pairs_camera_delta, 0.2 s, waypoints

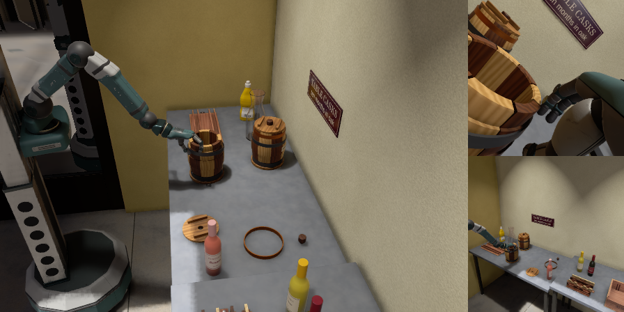R -173 -24 1706, 38 78 50, 92 -24 -32, 40, tips 15 19 124, 24 74 125, 6 74 125. Base. Camera 1169, 1 -81 -58

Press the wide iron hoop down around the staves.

position x=-1 y=+14 z=+9 rotation rx=+0.0 ry=+0.0 rz=-0.1 grip=-1 thumb thumb_x=+0 thumb_y=+1 thumb_z=+0 middle middle_x=+0 middle_y=+0 middle_z=+0 | base forward=+0 left=+0 turn_left=+0.0
